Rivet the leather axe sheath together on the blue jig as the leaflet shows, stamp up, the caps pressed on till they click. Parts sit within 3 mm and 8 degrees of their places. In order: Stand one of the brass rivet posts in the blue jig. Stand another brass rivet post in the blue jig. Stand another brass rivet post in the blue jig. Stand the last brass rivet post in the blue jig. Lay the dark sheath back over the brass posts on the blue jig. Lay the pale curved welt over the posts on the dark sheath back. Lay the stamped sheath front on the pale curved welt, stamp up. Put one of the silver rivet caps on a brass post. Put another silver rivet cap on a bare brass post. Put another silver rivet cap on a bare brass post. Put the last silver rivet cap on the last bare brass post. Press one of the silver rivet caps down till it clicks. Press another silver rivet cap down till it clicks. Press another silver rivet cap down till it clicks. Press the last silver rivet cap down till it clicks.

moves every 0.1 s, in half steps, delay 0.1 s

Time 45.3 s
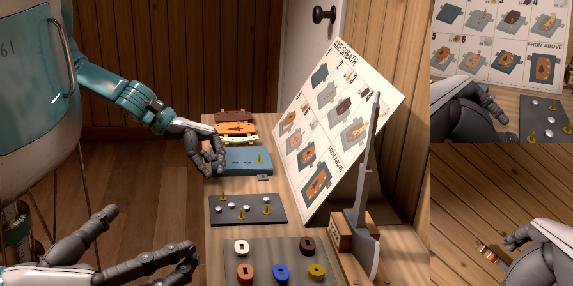C527 R484570343565491575575495434096t515488623i521606624m504606625e365564322 L501620460535572440414500449006t515469625i515438626m506456574e406572520

hold
hold
L507502490
L515506478
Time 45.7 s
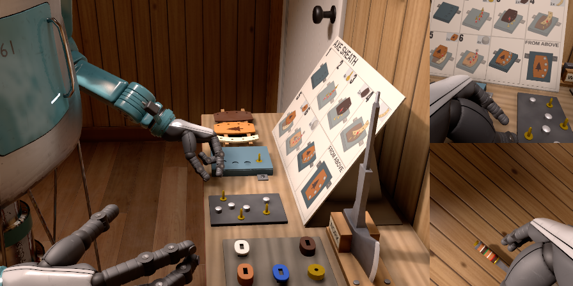C527 R484570343565492575575495434096t515488623i521606624m504606625e365564322 L500621459535572440413500450006t515469625i515438626m506456574e406573519

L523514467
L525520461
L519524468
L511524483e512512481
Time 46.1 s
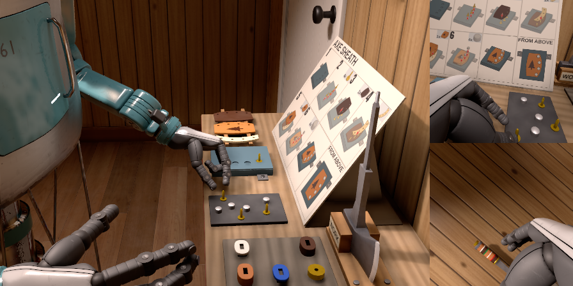C527 R484570343565492575575495434096t515488623i521606624m504606625e365564322 L504623453535572440413500450006t515469625i515438626m506456574e409576514

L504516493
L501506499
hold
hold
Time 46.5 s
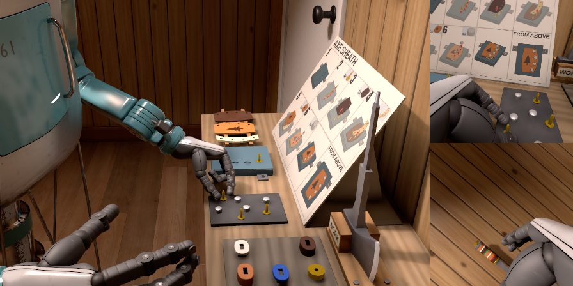C527 R484570343565492575575495434096t515488623i521606624m504606625e365564322 L506627451535572440413500450006t515469625i515438626m506456574e411578511

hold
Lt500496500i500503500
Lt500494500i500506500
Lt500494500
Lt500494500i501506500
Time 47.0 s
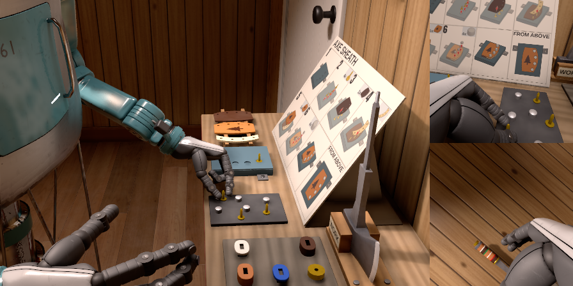C527 R484570343565492575575495434096t515488623i521606624m504606625e365564322 L506627451535572440413500450001t515465625i516442626m506456574e411578511

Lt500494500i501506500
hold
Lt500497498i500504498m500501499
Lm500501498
